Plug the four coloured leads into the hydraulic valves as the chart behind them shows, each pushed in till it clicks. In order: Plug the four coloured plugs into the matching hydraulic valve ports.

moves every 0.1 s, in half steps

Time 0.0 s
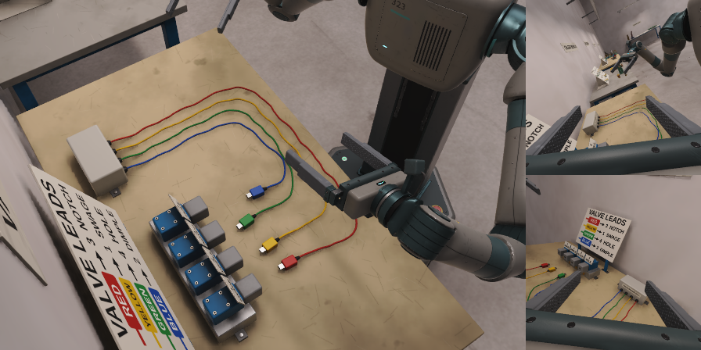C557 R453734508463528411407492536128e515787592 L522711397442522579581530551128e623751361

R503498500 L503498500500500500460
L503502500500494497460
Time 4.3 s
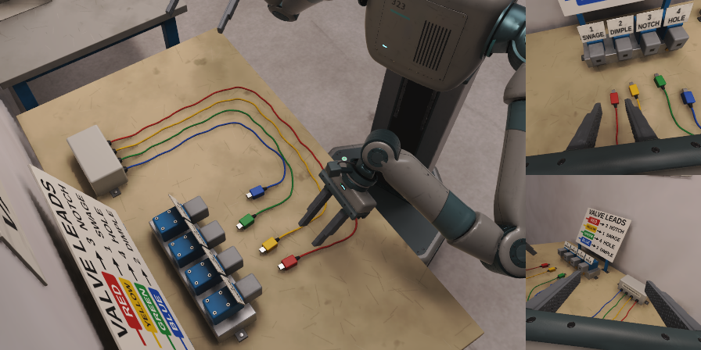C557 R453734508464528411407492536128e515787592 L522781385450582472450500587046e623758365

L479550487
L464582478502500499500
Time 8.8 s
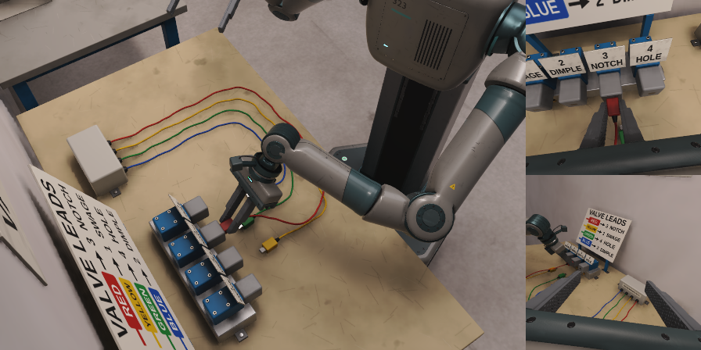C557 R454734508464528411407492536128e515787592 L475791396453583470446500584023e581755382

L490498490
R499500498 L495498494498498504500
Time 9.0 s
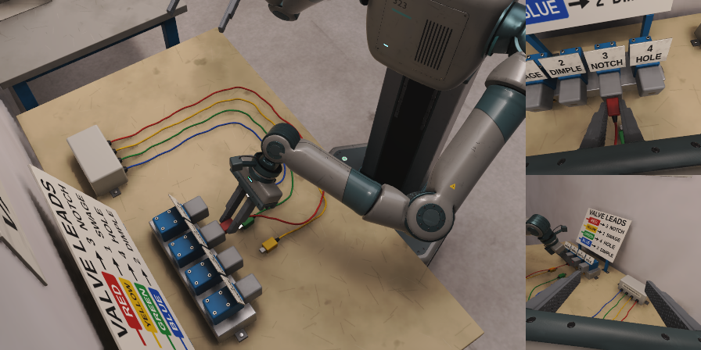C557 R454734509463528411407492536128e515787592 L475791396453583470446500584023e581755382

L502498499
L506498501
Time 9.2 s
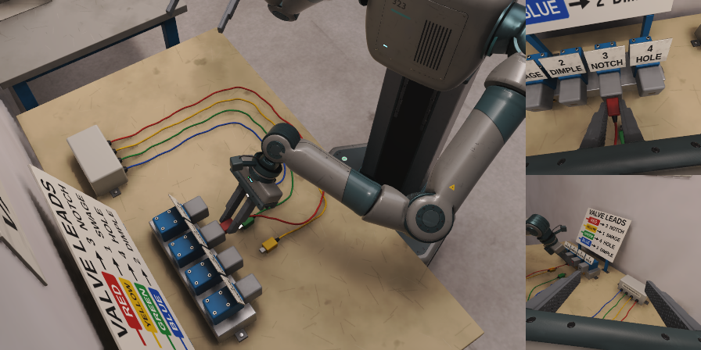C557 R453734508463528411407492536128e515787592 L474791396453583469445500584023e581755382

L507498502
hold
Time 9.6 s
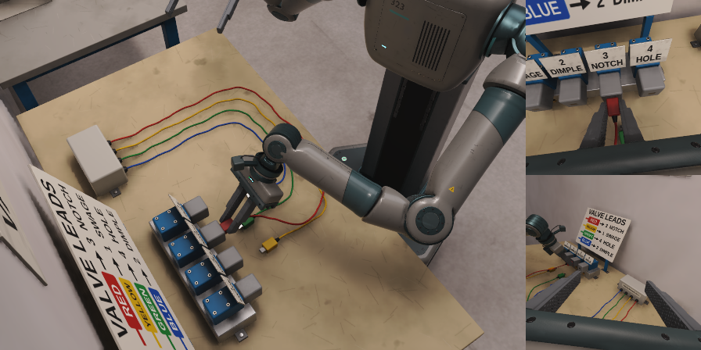C557 R453734508463528411407492536128e515787592 L475792396452582469445500584023e582756382

hold
hold
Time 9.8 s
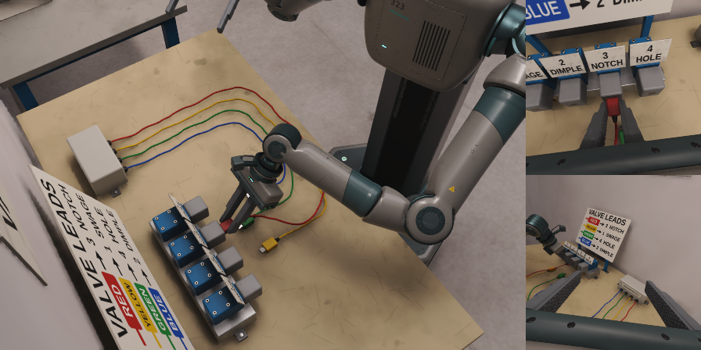C557 R453734508463528411407492536128e515787592 L475792396452582469445500584023e582756382

L506498501500500500515
hold
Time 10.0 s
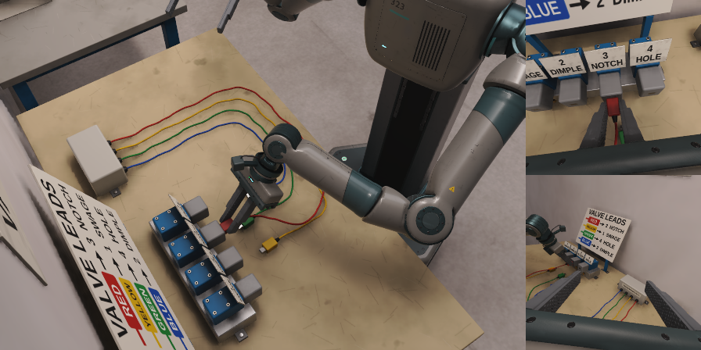C557 R453734508464528411407492536128e515787592 L475792396452582469445500584036e582756382

hold
L504496502
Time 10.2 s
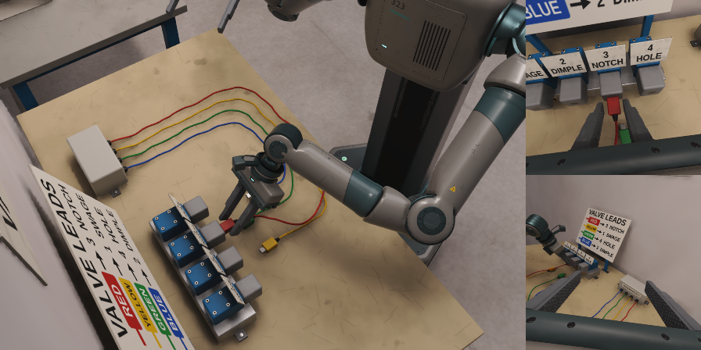C557 R453734508464528411407492536128e515787592 L475791396452582469445500584038e582756382

L507488505
L513468510
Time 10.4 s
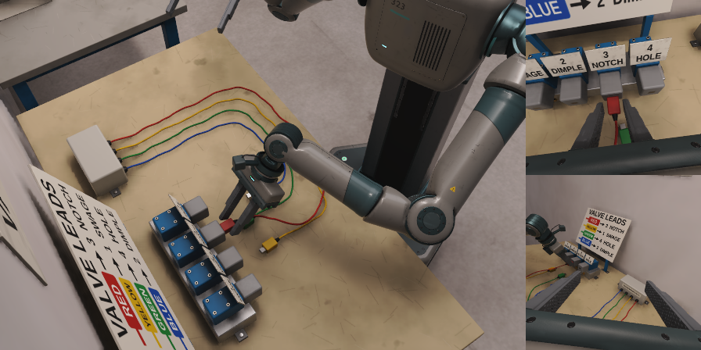C557 R453734508464528411407492536128e515787592 L475791396452582469445500584038e582756382

L533454512500498500496
L559452511e520472468
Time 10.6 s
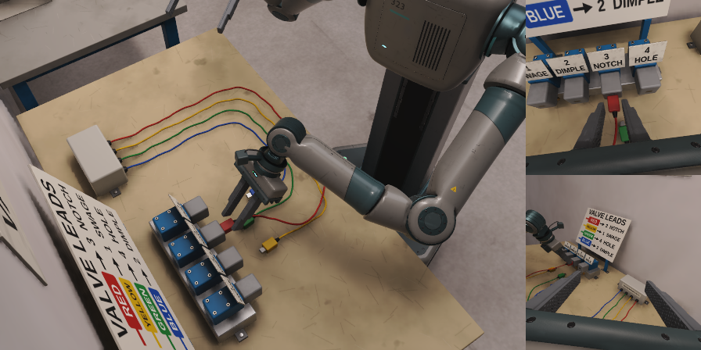C557 R453734508464528411407492536128e515787592 L478787397452582469445500584034e582755381

L586464510500496500500e539466453
L605478504500494500500e556456439
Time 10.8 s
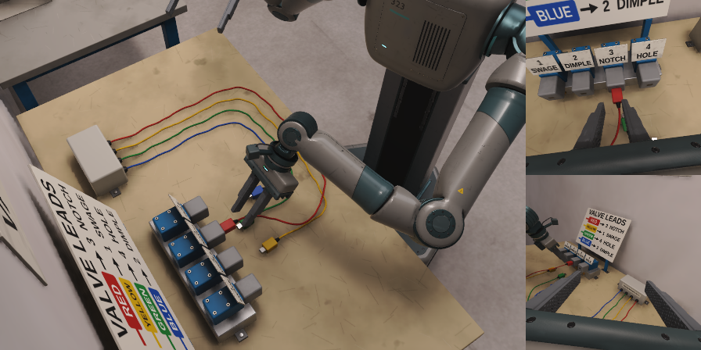C557 R453734508464528411407492536128e515787592 L483784398452582469444500583034e585752377

L618492501500492500500e565470444
L622498500500492500500e569470446
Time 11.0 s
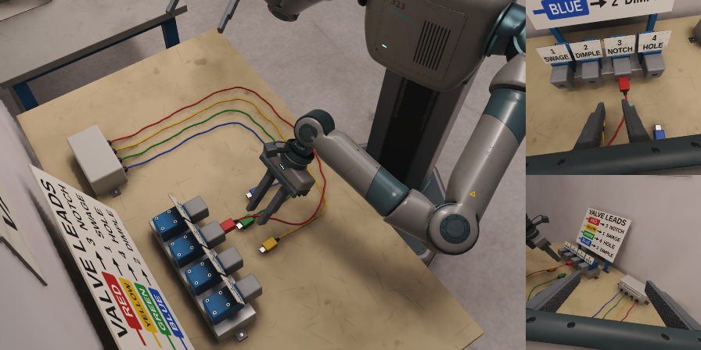C557 R453734508464528411407492536128e515787592 L494783398453582467442500582034e590749372

L614502500500492500500e564472452
L595502499e553478464
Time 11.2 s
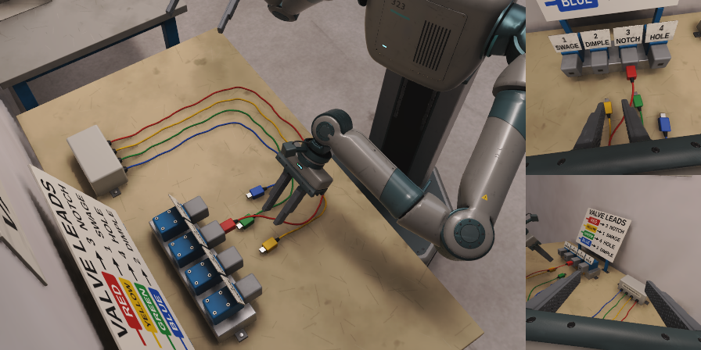C557 R453734508464528411407492536128e515787592 L503783398453581466441499580034e596747368

L568502501500496497500
L540500501
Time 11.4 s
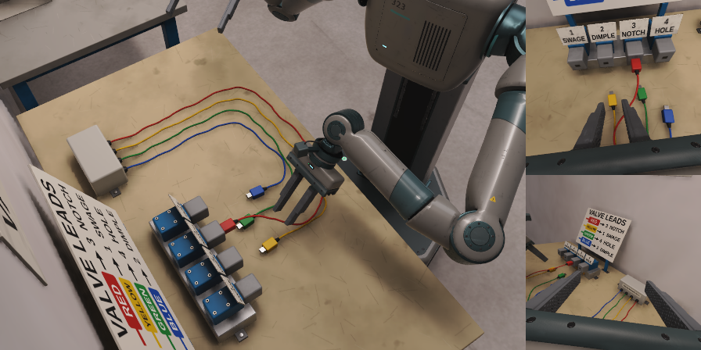C557 R453734508464528411407492536128e515787592 L508784398454582465440500580034e600746366

hold
hold
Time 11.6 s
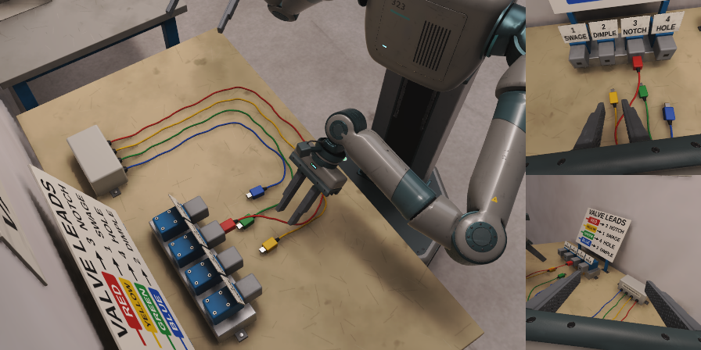C557 R453734508464528411407492536128e515787592 L509784398454582465440500580034e601746365

L504498499500498500500
hold
hold
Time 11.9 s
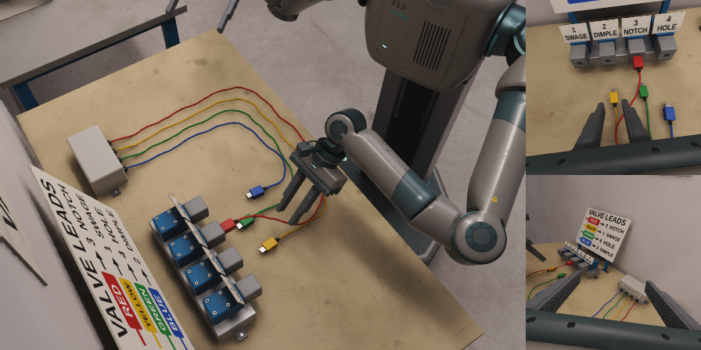C557 R453734508464528411407492536128e515787592 L509784398455582465439500579034e601746365

L491522492
L479546484500502500500
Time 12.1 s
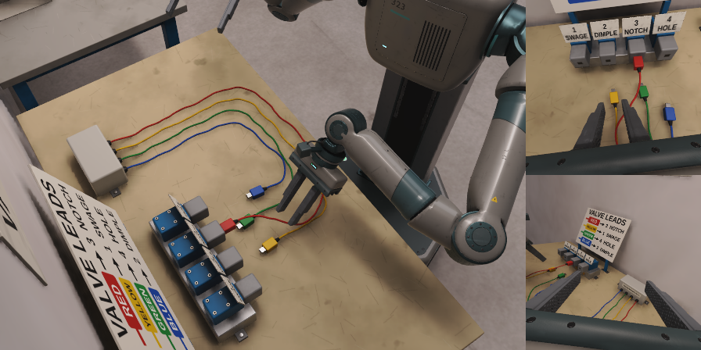C557 R453734508463528411407492536128e515787592 L509784398455582465439500579034e601746365

L466572471
L459586466500504500500
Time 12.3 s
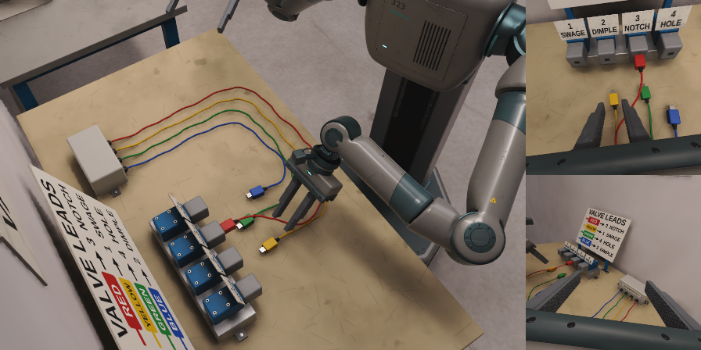C557 R453734508463528411407492536128e515787592 L506790396455582465440500580034e602748366

L462582466
L471574474
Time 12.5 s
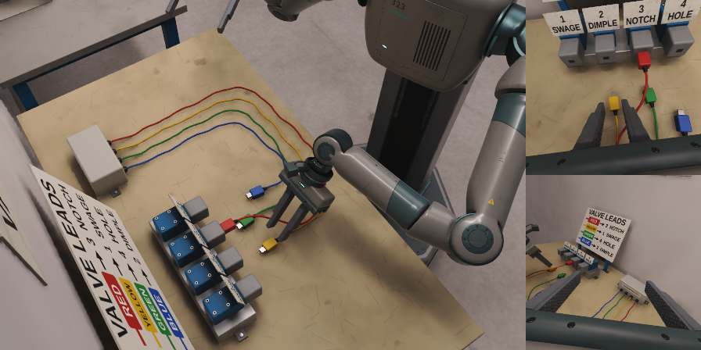C557 R453734508463528411407492536128e515787592 L503795393455582466440500580034e602751367

L480560482500502503500
L488550492
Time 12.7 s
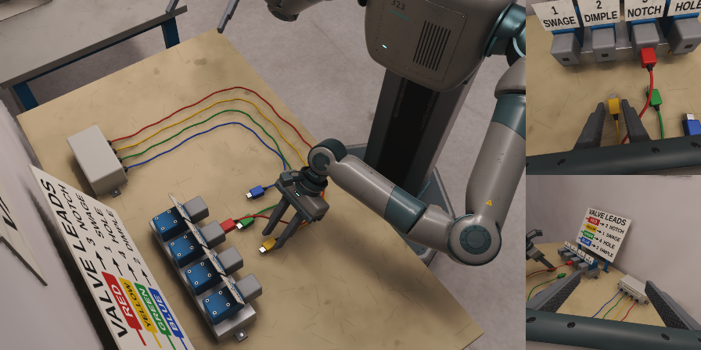C557 R453734508463528411407492536128e515787592 L501803391455582466440500580034e603754368

L493532495
hold
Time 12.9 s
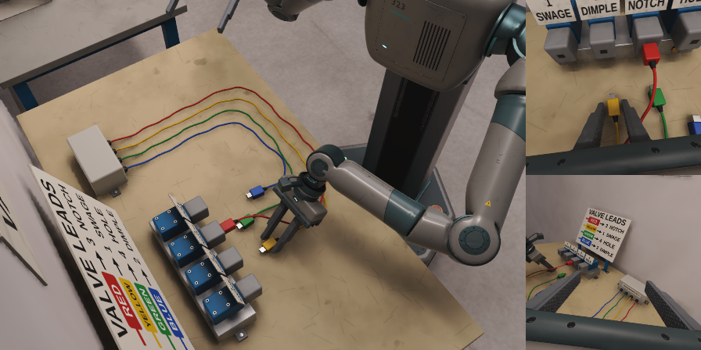C557 R453734508463528411407492536128e515787592 L500806391454582466441500580034e603756369

hold
L503500500500502500466
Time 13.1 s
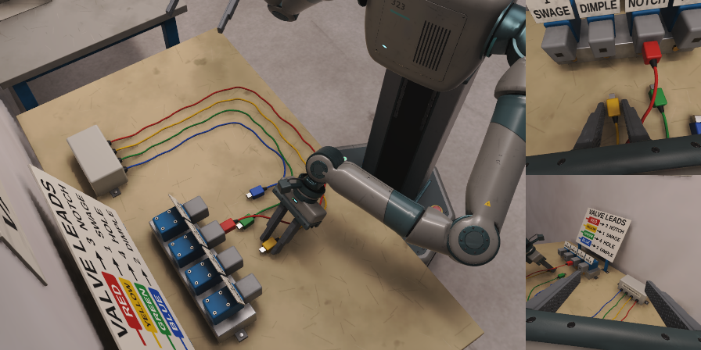C557 R453734508463528411407492536128e515787592 L499807390454582466441500581034e603756369

hold
L504498499500500500500
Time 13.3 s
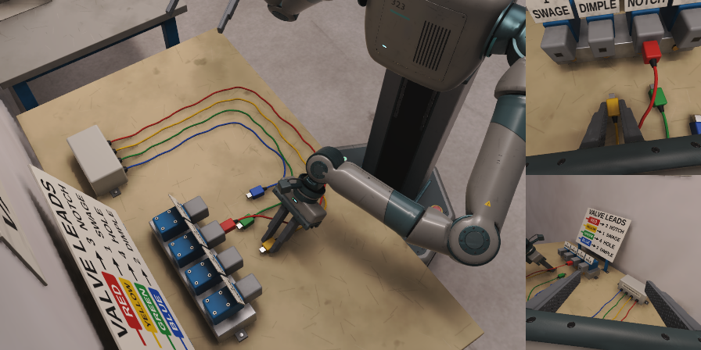C557 R453734508464528411407492536128e515787592 L499807390454582466441500581023e603756369

L503498500
L503494500
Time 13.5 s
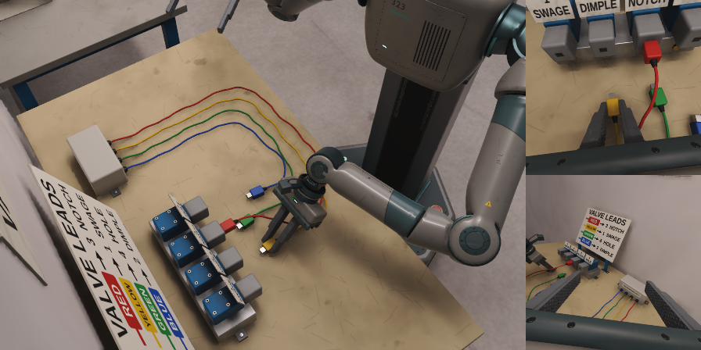C557 R453734508464528411407492536128e515787592 L500807390454582466441500581023e604756369

L502474496e495480491
L503452487
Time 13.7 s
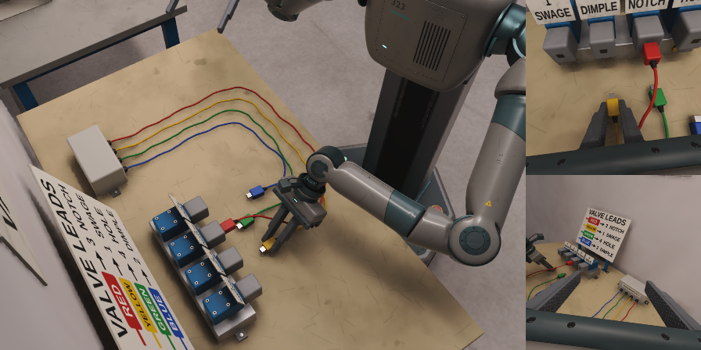C557 R453734508464528411407492536128e515787592 L500805390454582466441500581023e603755369

L507436461500502500500
L512434433500504500500
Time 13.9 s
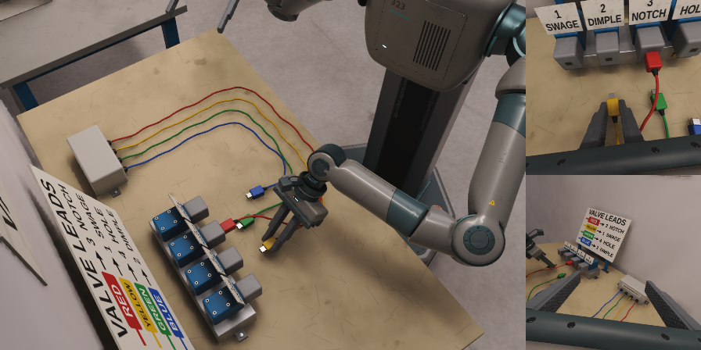C557 R453734508464528411407492536128e515787592 L500800387454582466441500581023e604752367

L515442405500506500500
L516452394500508500500
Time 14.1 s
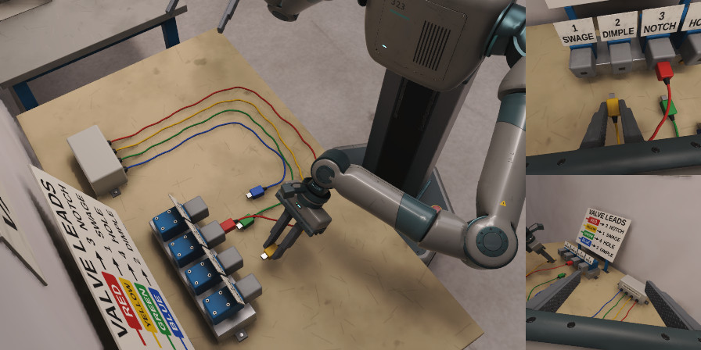C557 R453734508464528411407492536128e515787592 L501796379453582467443500582023e607748364

L515464402
L512472420501506502500
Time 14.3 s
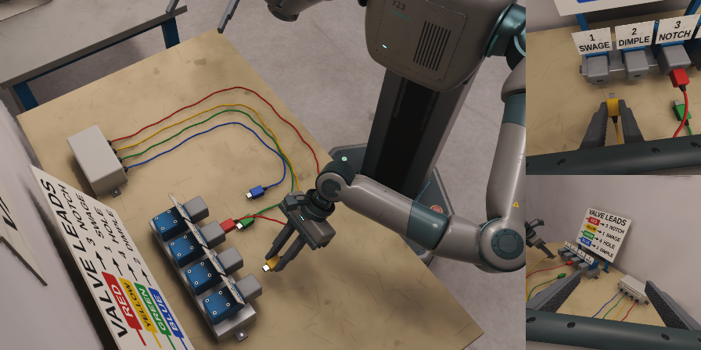C557 R453734508464528411407492536128e515787592 L502793371453582468444500583023e612744361

L509482451
L505490475498502501500
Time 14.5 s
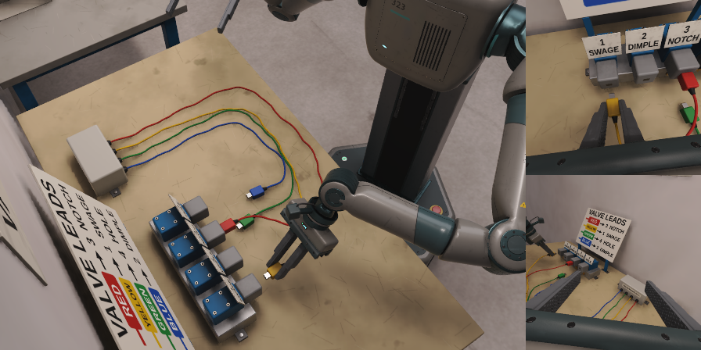C557 R453734508464528411407492536128e515787592 L503792367452582469445499584023e614743359

hold
L503498497
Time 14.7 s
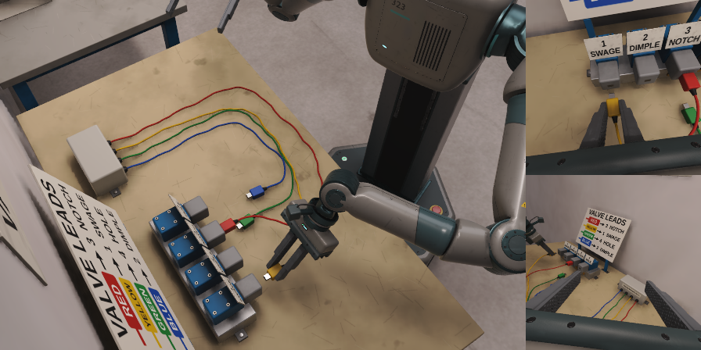C557 R453734508463528411407492536128e515787592 L502792366452582469445500584023e615742359

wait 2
L496498495
L488498489
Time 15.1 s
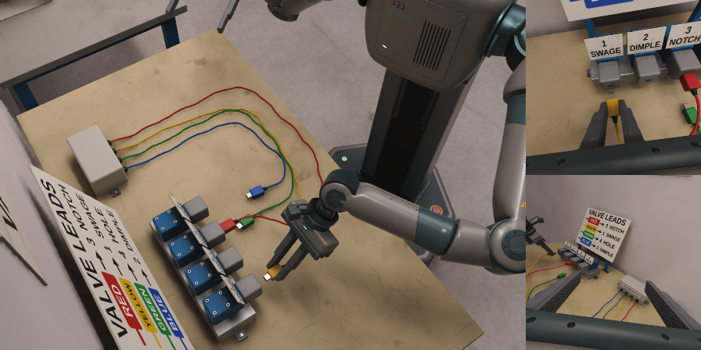C557 R453734508463528411407492536128e515787592 L502792366452582469445500584023e615742359

L483498488
L483498488
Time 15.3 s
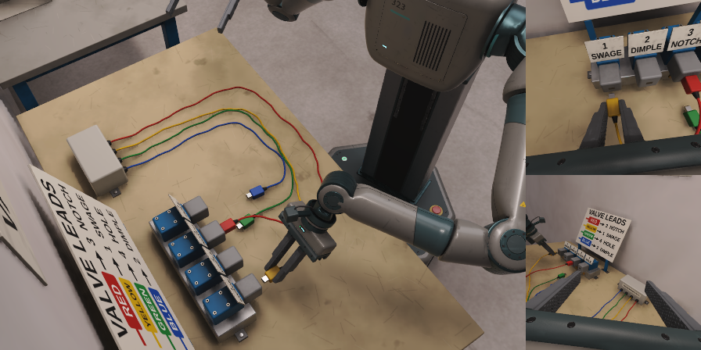C557 R453734508463528411407492536128e515787592 L501792365452582469445500584023e614742359

L485498491
L488496492
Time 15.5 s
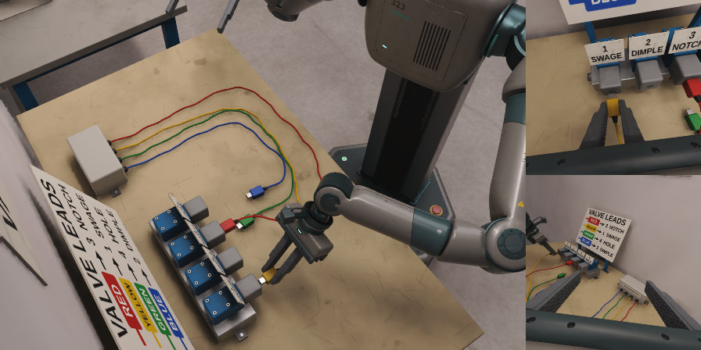C557 R453734508463528411407492536128e515787592 L499792364452582469445500584023e613742360

L488496492
L485498489e486490501
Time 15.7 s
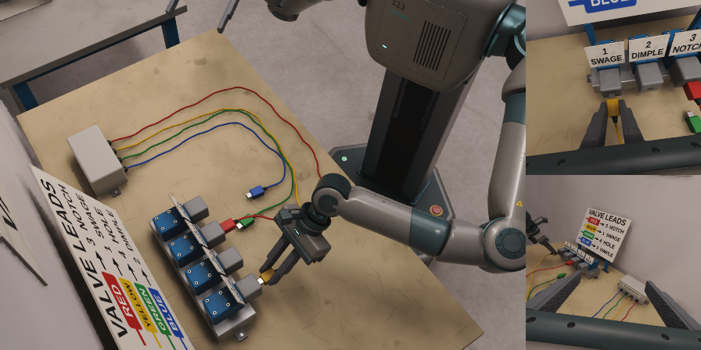C557 R453734508463528411407492536128e515787592 L498791364452582469445500584023e612742360

L482498484
L478498482500500503500
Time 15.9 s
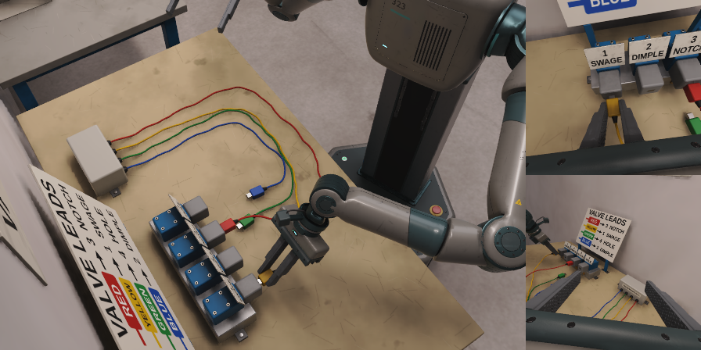C557 R453734508463528411407492536128e515787592 L497791363452582469446500584023e611741360

L478498482
L478498482
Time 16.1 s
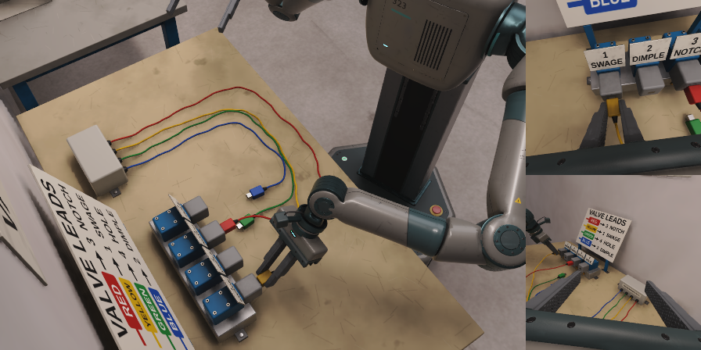C557 R454734509463528411407492536128e515787592 L496791362452583470446499584023e610740360

L483498486
hold
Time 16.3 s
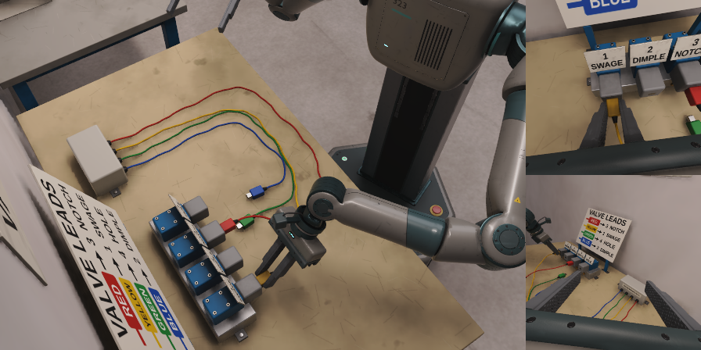C557 R454734508464528411407492536128e515787592 L496791362452583470446500584023e610740360

L491498489
L498498494
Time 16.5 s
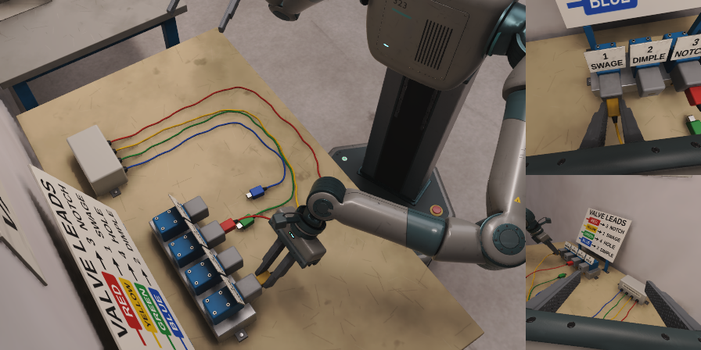C557 R454734509464528411407492536128e515787592 L496791362453583470446500584023e610740360

L503498497
L507498502
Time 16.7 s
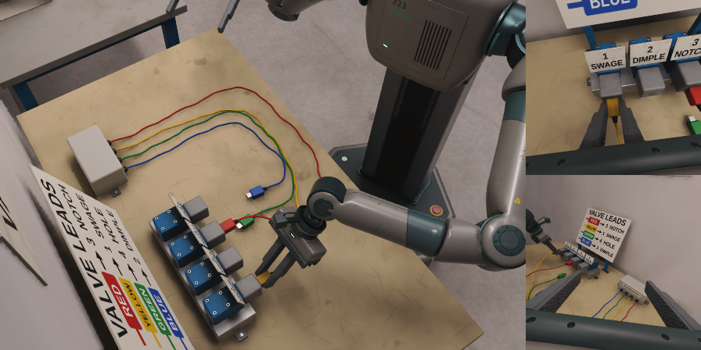C557 R453734508463528411407492536128e515787592 L496792362452582470446499584023e610741360

L507498502498498501500
hold
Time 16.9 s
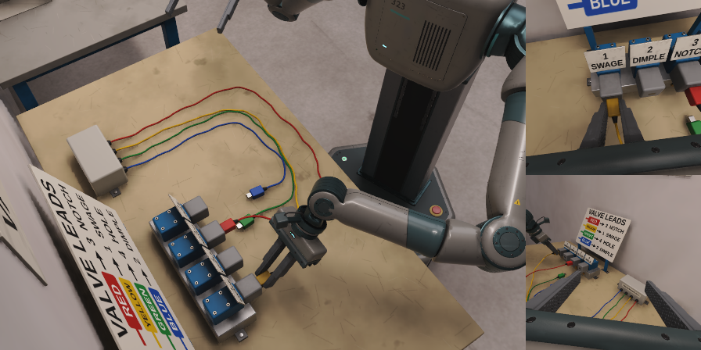C557 R453734508463528411407492536128e515787592 L496792362452582469446500584023e610741360

hold
hold
hold
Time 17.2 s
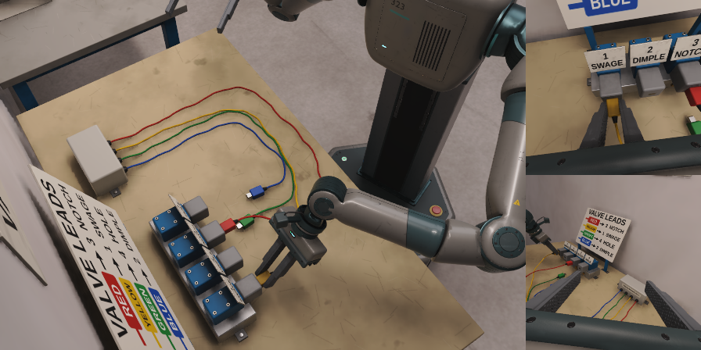C557 R453734508463528411407492536128e515787592 L496792362452582469445500584023e610741360

L507498502500500500523
hold
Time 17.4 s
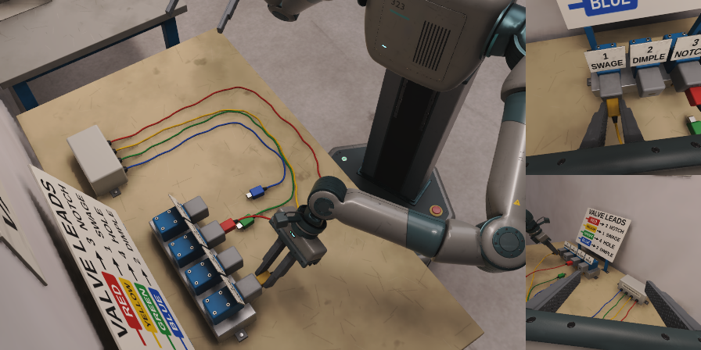C557 R453734508463528411407492536128e515787592 L496792362452582469445500584028e611741360

hold
L503498500
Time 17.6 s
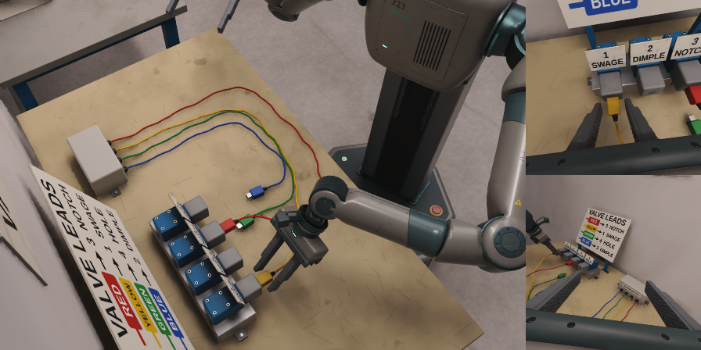C557 R453734508464528411407492536128e515787592 L497791362452582469445500584046e611741360

L503494500
L511476507
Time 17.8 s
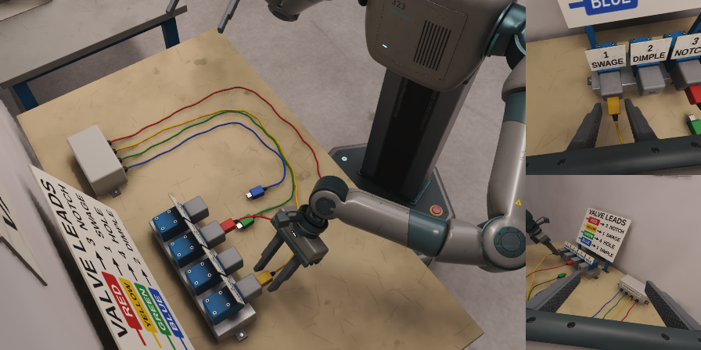C557 R453734508464528411407492536128e515787592 L497791362452582469445500584046e611741360

L520456518
L524454545
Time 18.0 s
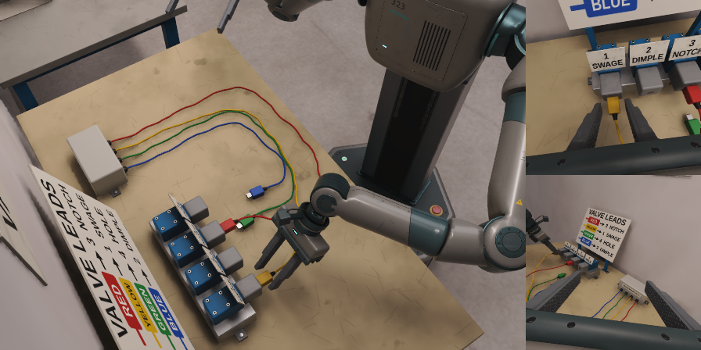C557 R453734508464528411407492536128e515787592 L498789363452582469445500584046e612740359

L520464574500502500500
L513484604502504499500
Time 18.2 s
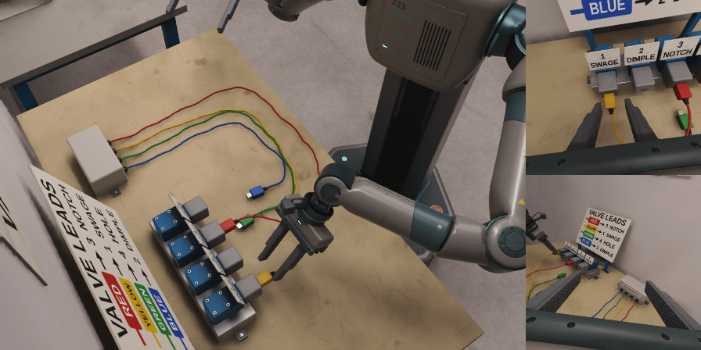C557 R453734508464528411407492536128e515787592 L499786366452582469445500584046e611739359

L505498620e454512520
L502508631499504498500
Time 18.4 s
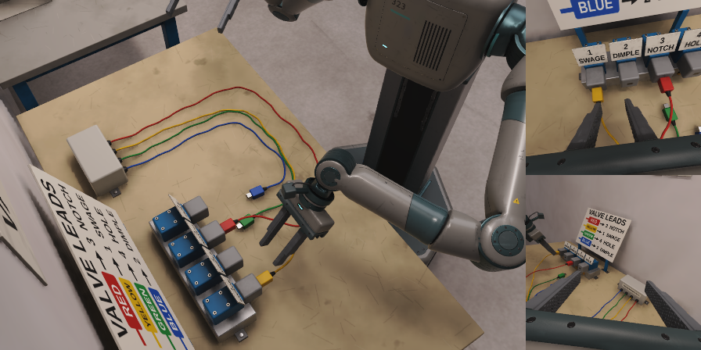C557 R453734508463528411407492536128e515787592 L500785375451582469446500584046e608740360

L500512632499504498500
L501512634500506500500
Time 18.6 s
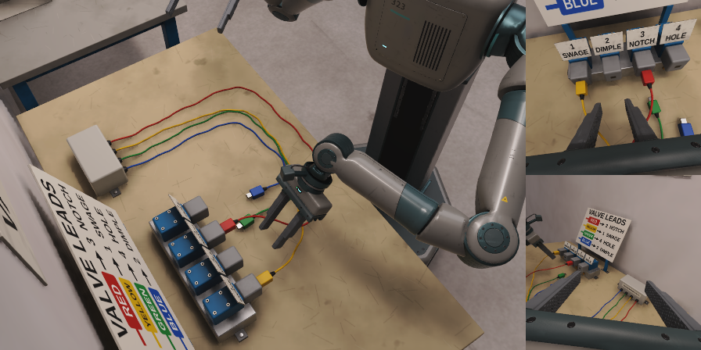C557 R453734508463528411407492536128e515787592 L500786388451582470447500585046e603742363

L501514634
L501512634502506499500
